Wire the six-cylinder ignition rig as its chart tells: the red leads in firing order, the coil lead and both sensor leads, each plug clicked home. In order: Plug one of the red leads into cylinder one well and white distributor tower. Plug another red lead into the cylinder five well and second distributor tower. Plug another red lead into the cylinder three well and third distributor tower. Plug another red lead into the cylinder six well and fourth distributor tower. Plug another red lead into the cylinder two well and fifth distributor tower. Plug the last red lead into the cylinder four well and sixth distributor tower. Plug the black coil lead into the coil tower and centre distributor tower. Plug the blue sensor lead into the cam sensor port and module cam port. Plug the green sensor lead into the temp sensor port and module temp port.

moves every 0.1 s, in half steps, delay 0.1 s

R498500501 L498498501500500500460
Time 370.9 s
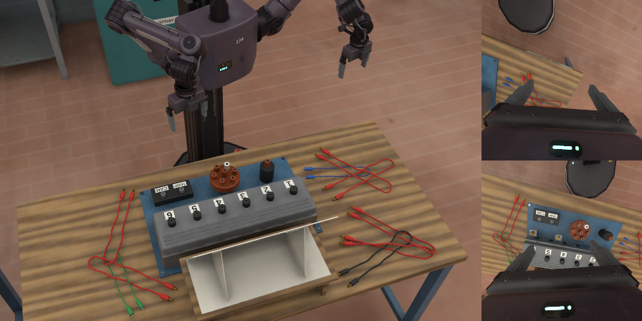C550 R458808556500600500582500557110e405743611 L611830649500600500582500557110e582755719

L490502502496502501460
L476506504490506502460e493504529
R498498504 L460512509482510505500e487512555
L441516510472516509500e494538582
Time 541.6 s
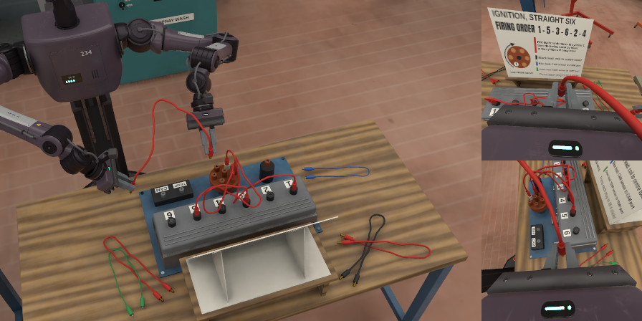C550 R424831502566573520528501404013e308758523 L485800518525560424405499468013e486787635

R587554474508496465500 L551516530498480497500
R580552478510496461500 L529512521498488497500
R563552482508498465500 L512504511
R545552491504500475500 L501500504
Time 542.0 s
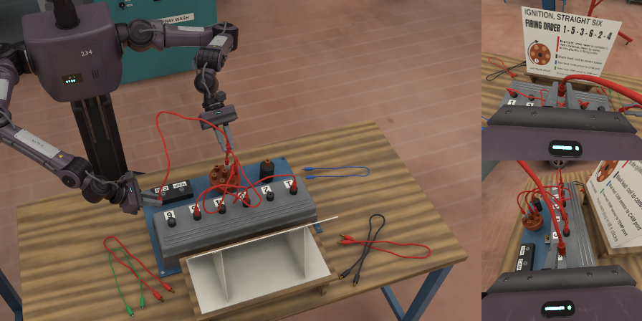C550 R440843497580553526531500405013e320778523 L492803521532559426408500460013e486783642

R527546496502500486500
R513540501503500493500
R502528503500500497500
R498516504
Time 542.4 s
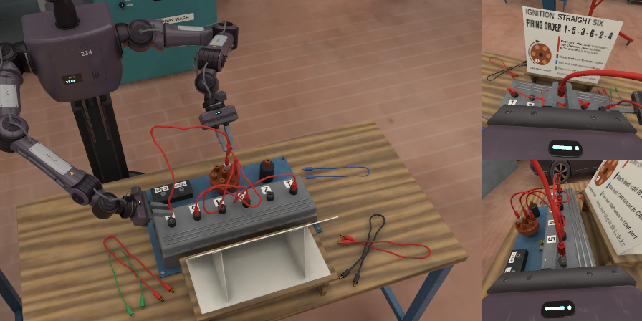C550 R444851497583549527531500405013e326788525 L492803521532559426408500460013e486783642

R497506500
hold
R497498502
hold
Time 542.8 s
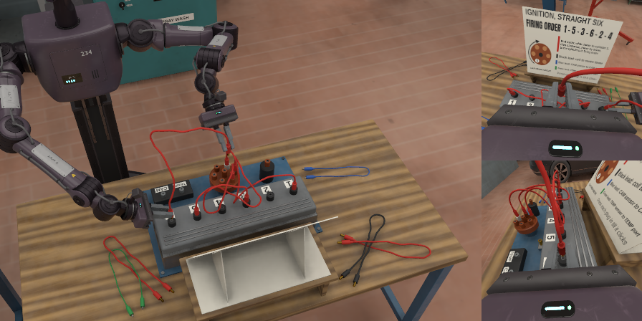C550 R444852497583549527531500405013e327788525 L492803521532559426408500460013e486783642

hold
hold
L495496503
L494496502
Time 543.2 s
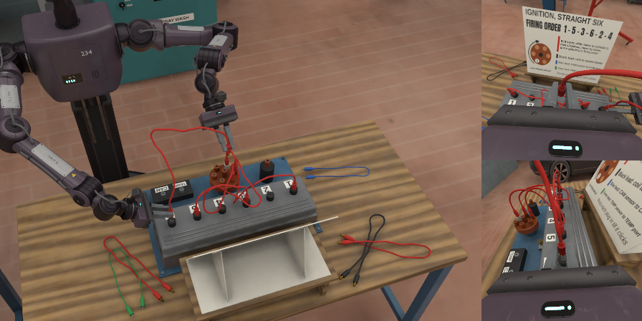C550 R444852497583549527531500405013e327788525 L491803521532559426408500460013e486783642

R495496503 L494496502
hold
hold
hold
R496504501
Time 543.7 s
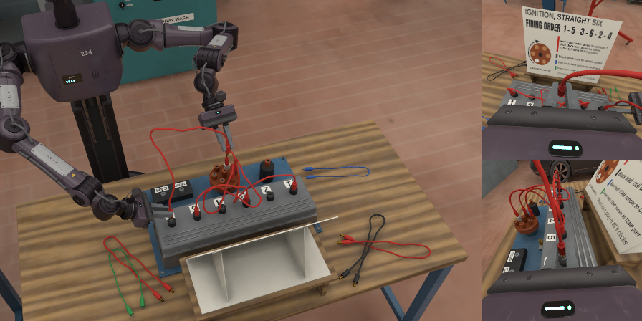C550 R444852497583549527531500405013e326788525 L491803521532559426408500460013e486784642

R496508501
R497510502
R497510502 L497498502
R497506502
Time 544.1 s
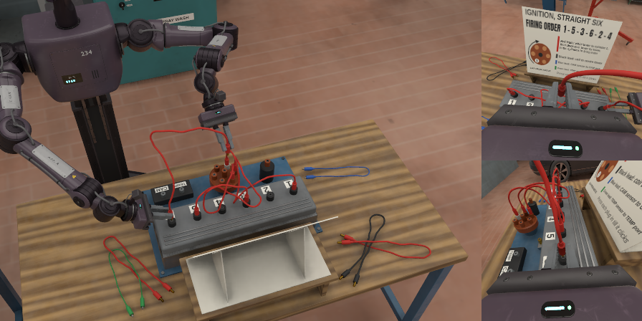C550 R443855496583549527531500405013e327790526 L491803521532559426408500460013e486784642

hold
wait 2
R496498501
R496502501
R497508502
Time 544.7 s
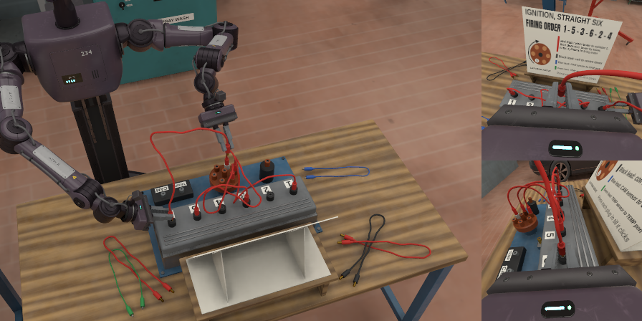C550 R443855496583549527531500405013e328790526 L491803521532559426408500460013e486783642

R497514502
R497520502
R497530502500502503500
R497538502
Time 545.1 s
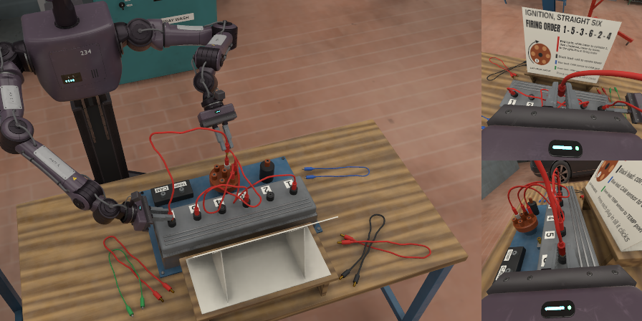C550 R443856496584547527531499405013e328792526 L490802522532559426408500460013e486783642

R498544501
R500534503
R498522501
hold
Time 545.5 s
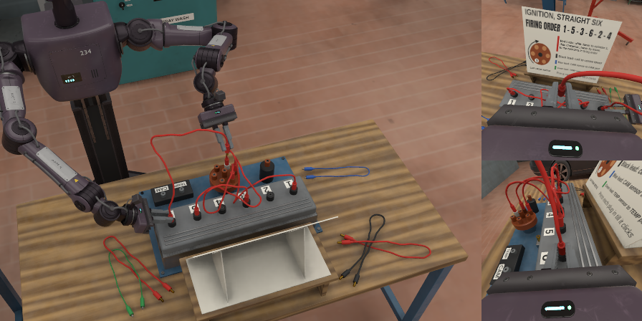C550 R443859496583548527531500405013e330793527 L491803521532559426408500460013e486784642

R498516501
R498510501
R498504501
R498498501
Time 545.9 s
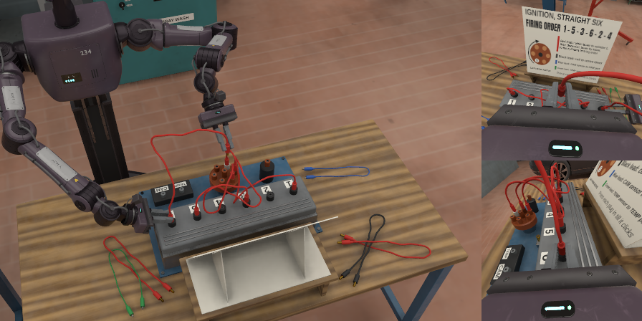C550 R443859496583549527531500405013e329793527 L491803521532559426408500460013e486784642

hold
hold
R498500501
R498504501
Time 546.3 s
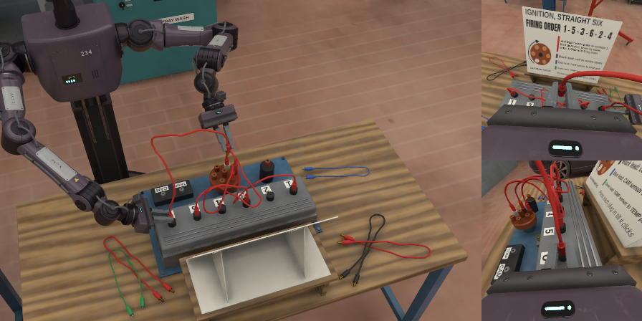C550 R443859496582550527531500405013e329792527 L491803521532559426408500460013e486784642

hold
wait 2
R498498501500500500500
hold
hold
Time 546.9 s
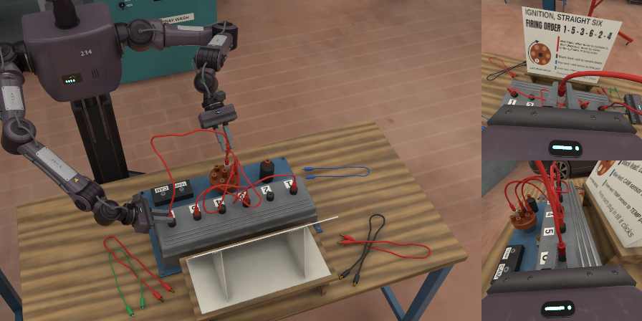C550 R443859496582550527531501405013e329792527 L491803521532559426408500460013e486784642

hold
R497498502500500500500
hold
hold
hold
R497498502500500500514
R497498502500500500509
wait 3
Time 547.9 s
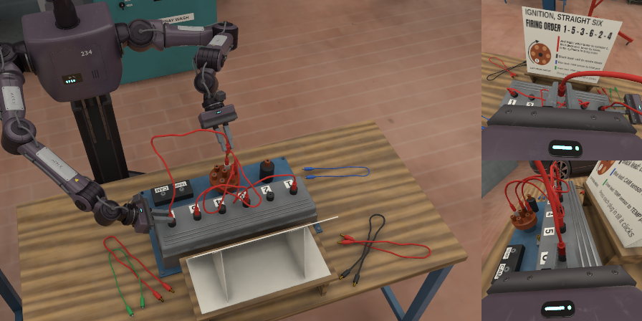C550 R443859496582550527531501405015e329792527 L491803521532559426408500460013e486784642

hold
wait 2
R495496503
R491496501499500498500
R486492498 L496498505
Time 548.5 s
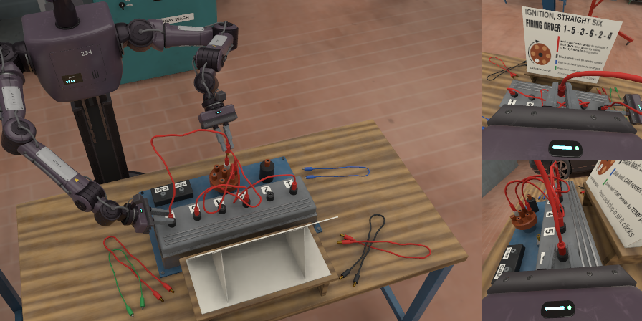C550 R443859496582550527531501405022e328792527 L491803521532559426408500460013e486783642

R474484494499502498500 L494498512503506500500
R458474488 L487500524507514500500
R435470484500500500500 L481502543513524501500
R422470479 L475506562520532501500
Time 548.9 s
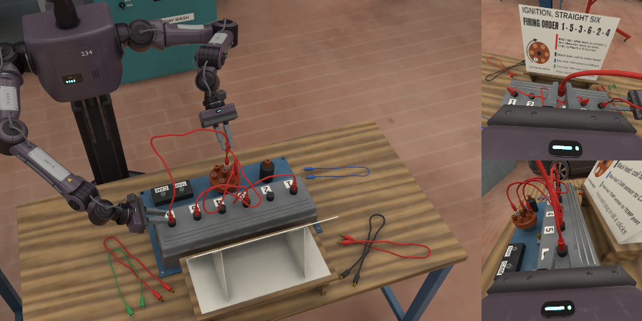C550 R434854493583549526530500405022e319788523 L489804526524563426405501470013e485778648

R419476479 L469514581527534501500
R425482479 L465524593532530500500
R442488484 L468540591530516501500
R463492492 L470556579524498500500
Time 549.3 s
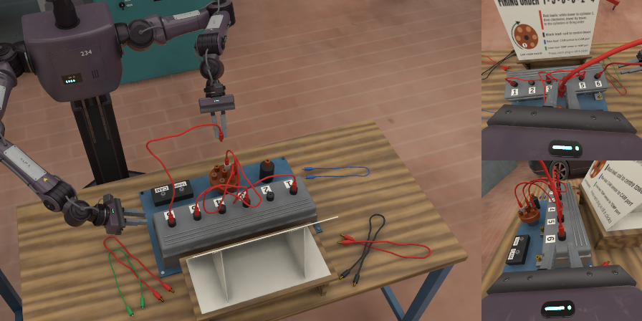C550 R419850489583549526530500405022e306784521 L482809544510578438401505490013e481765661

R482496495 L475574562514478502500
L481584543504462502500
L487584526493456500500
L490580514484458499500
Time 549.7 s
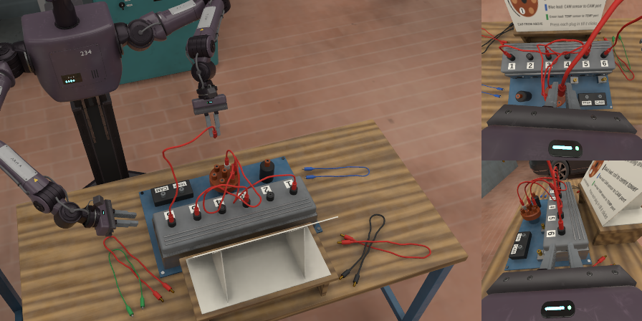C550 R417850488583550526530500405022e305783521 L479825553521581445404505471013e478761664

R497498502 L493566505479466495500
L496552501474472491500
L497542502476478490500
L498536504479484490500
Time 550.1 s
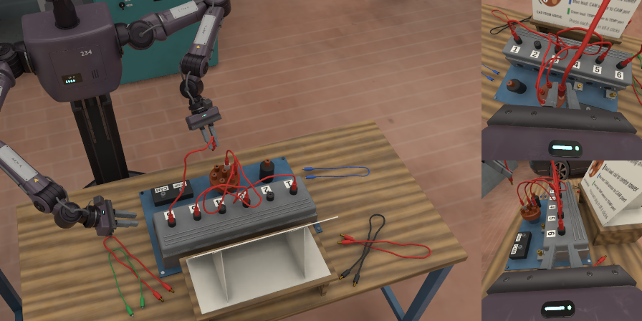C550 R417850488583550526530500405022e305783521 L478840554540569440416502446013e479762662

L497534507483488493500
L497536507485490493500
L498544504491494494500
L500548503495496496500
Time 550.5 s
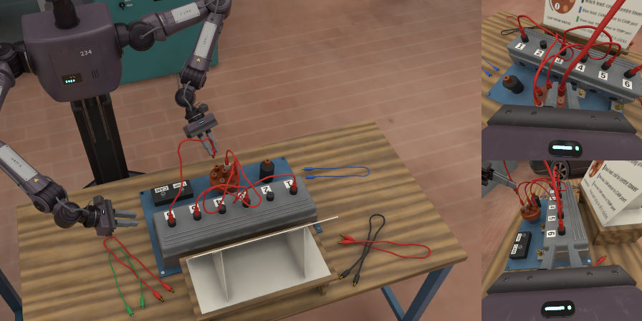C550 R417850488583550526530500405022e305783521 L478849555548561437420500439013e481765659

L501550502496498498500
L500548497
L506538491
L510528486
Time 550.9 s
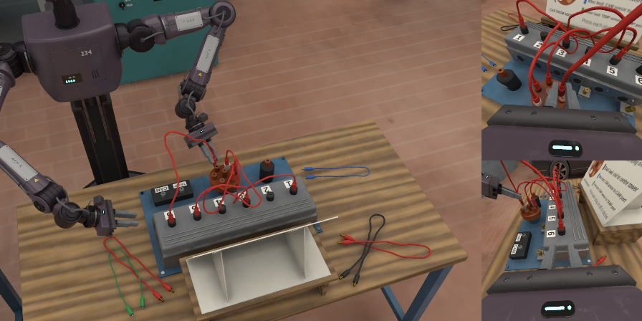C550 R417850488583550526530500405022e305783521 L479859555549560437421500439013e483774655

L513518481
L516506474
L517502476
L515500480
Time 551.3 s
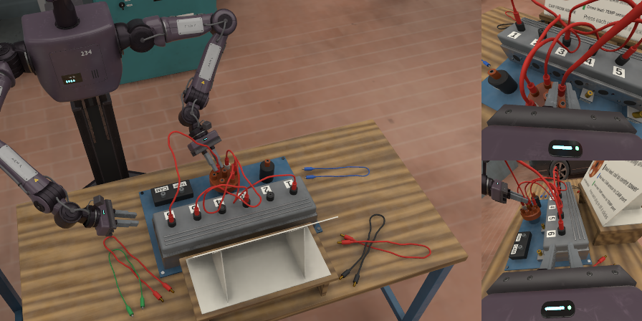C550 R417850488583550526530500405022e305783521 L483862549549559436421500439013e484779654

L510500486
L504498492
hold
hold
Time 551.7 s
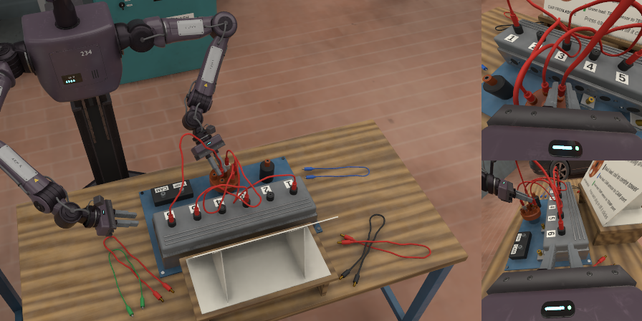C550 R417850488583550526530500405022e305783521 L485863546549559436421500439013e484781653

L498498501
L498498501
hold
L498500501
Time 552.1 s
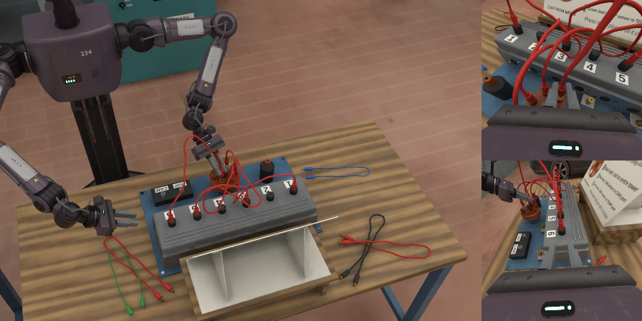C550 R417850488583550526530500405022e305783521 L485863546549559436421500439013e484781653

L498504501499500498500
L498510501
L498514501
L498518501
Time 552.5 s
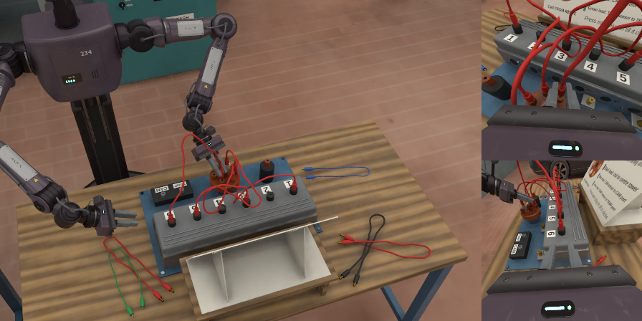C550 R417850488583550526530500405022e305783521 L486865546549559436421500439013e484783652

L497520502
L497520502
L498524501
L498522501
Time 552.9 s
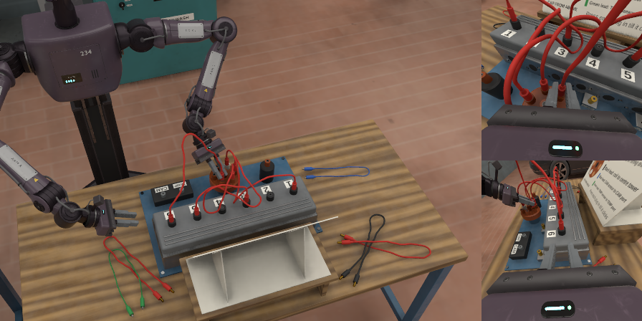C550 R417850488583550526530500405022e305783521 L485869546550558436421500439013e484786651

L498524501
L498522501
hold
L498516501
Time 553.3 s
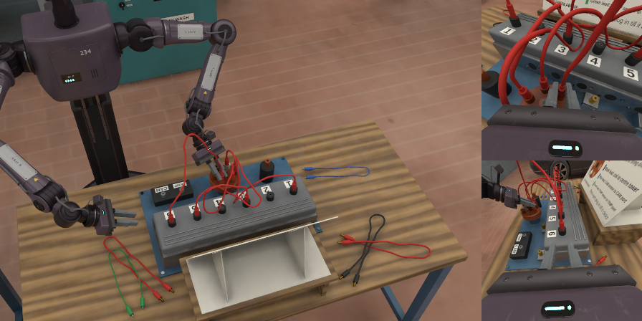C550 R416849488583549526530500405022e305783521 L485870546550558436421500438013e484787651

L498510501
L498504501
L498498501
L498494501
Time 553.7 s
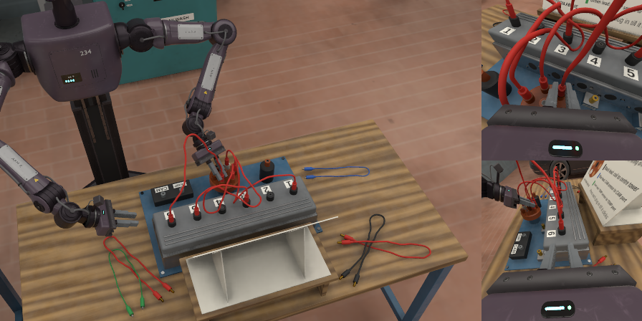C550 R417850488583550526530500405022e305784521 L485870546550559436421500439013e484786651

hold
L498496501
L498500501
hold
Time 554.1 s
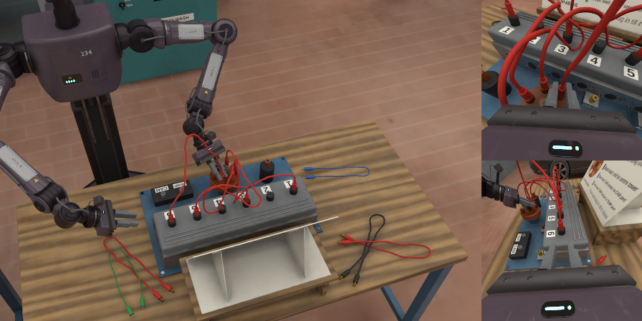C550 R417850488583550526530500405022e305783521 L486870546549559436421500439013e484786651

L498502501
hold
hold
L498498501
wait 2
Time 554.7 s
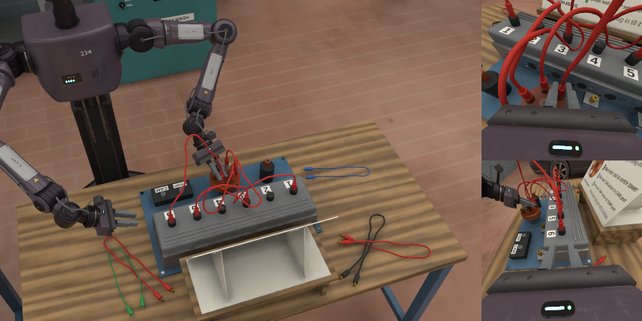C550 R417850488583550526530500405022e305783521 L486870546549559436421500439013e484786651

hold
L498498501500500500514
L498498501500500500509
hold
hold
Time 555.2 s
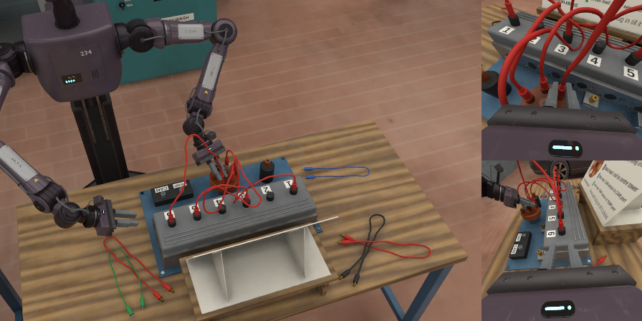C550 R417850488583550526530500405022e305783521 L486870546549559436421500439026e484786651

hold
hold
hold
L493496505
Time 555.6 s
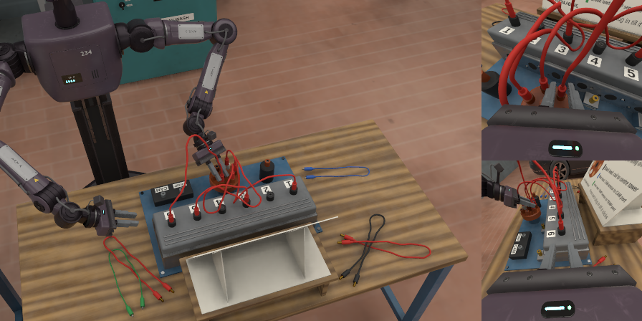C550 R417850488583550526530500405022e305783521 L486870546549559436421500439022e484786651

L490492510499500498500
L484484519
L478476528
L469470543
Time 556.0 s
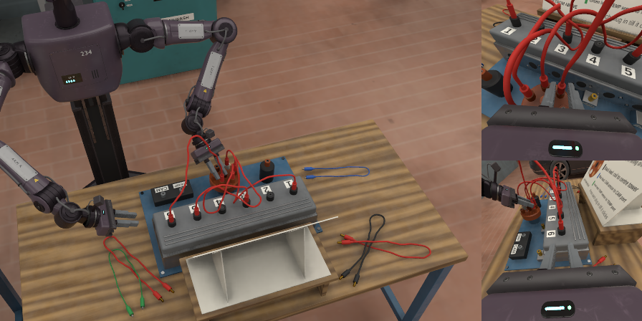C550 R417850488583550526530500405022e305783521 L483868549550559436421500439022e484783653

L460472557
L453480577
L451488590
L453494604
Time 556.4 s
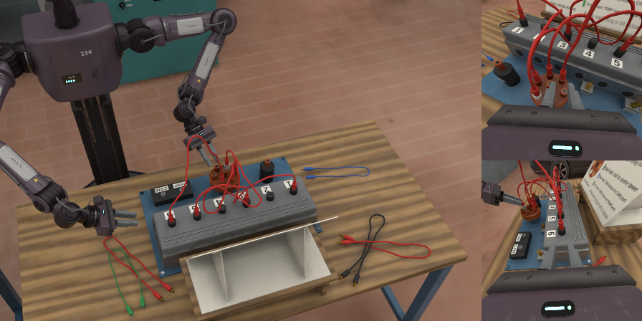C550 R417850488583549526530500405022e305783521 L473862566549559436421500439022e483774656

L456496609
L465498603
L471500588
L477500565
